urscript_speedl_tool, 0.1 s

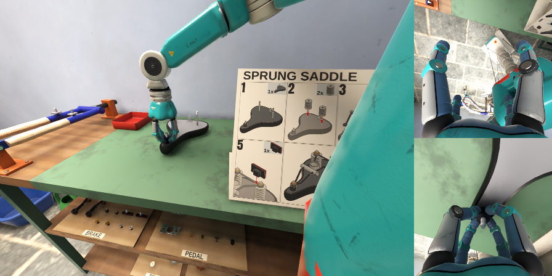R -134 222 406, -1 100 -1, 88 1 -47, 16, tips 0 -14 122, 15 0 123, 0 15 123, -15 0 123. L -252 -247 142, 0 100 0, 66 0 75, 126, tips 0 73 123, 73 0 123, 0 -73 123, -73 0 123. Base. Head -49 29. Camera 277, 0 48 88, 100 0 0

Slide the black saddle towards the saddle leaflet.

speedl(in_tool([-0.123, 0.075, 0.002, 0.00, 0.00, 0.00]), a=5) # right
rq_move(253) # right
set_thumb([0.000, 0.000, 0.000]) # right
set_index([0.000, 0.000, 0.000]) # right
set_middle([0.000, 0.000, 0.000]) # right
set_ring([0.000, 0.000, 0.000]) # right
speedl(in_tool([0.000, 0.000, 0.000, 0.00, 0.00, 0.00]), a=5) # left
rq_move(0) # left
set_thumb([0.000, 0.000, 0.000]) # left
set_index([0.000, 0.000, 0.000]) # left
set_middle([0.000, 0.000, 0.000]) # left
set_ring([0.000, 0.000, 0.000]) # left
set_base([0.000, 0.000, 0.00])
set_head([0.00, 0.00])
